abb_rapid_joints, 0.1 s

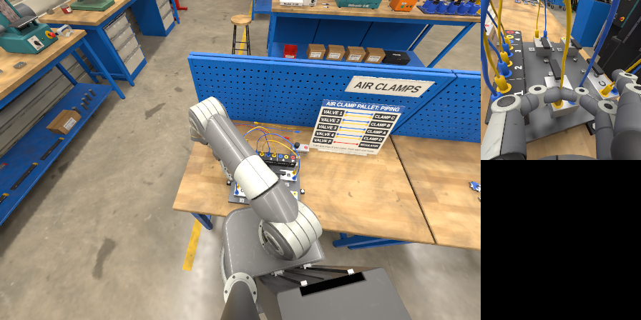R joints -27 71 -4 78 -61 118 -154, 456 53 97, -61 -71 -37, -79 60 14, 0, tips 0 -11 158, 30 95 176, 0 6 161, -30 95 176. Torso joints 876. Base. Camera 6 144 889, 51 -10 -85, -19 -98 0
MoveAbsJ [-26.5,70.6,-4.1,78.0,-60.9,118.5,-154.0], vmax, fine, tool0;
g_MoveTo 0.0;
Set_thumb [0.0,-11.4,157.6];
Set_index [30.3,95.1,176.2];
Set_middle [0.0,6.0,160.7];
Set_ring [-30.3,95.4,176.2];
Set_torso [875.5];
Set_base [0.0,0.0,0.0];

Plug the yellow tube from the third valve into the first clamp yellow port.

MoveAbsJ [-27.9,72.3,-5.5,76.3,-62.9,122.5,-156.2], vmax, fine, tool0;
Set_thumb [0.0,11.7,139.8];
Set_index [30.3,95.1,176.3];
Set_middle [0.0,-32.1,125.7];
Set_ring [-30.3,95.0,176.4];
Set_base [-0.1,0.0,0.0];
